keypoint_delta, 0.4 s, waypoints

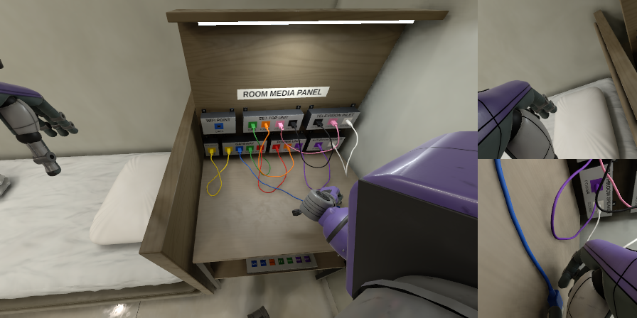R 372 569 294, 66 73 -18, 31 -5 95, 15, tips 17 26 107, 18 68 108, 7 43 74, -10 40 66. L -321 189 217, 0 100 0, 45 0 -89, 96, tips 15 12 123, 21 -106 124, 4 -106 125, -13 -107 122. Base. Head -27 46. Camera 1376, 0 72 70, 100 0 0

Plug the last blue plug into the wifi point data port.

R500507499502499505499499496t500505500i500495500m500500499r500500500 L500500500
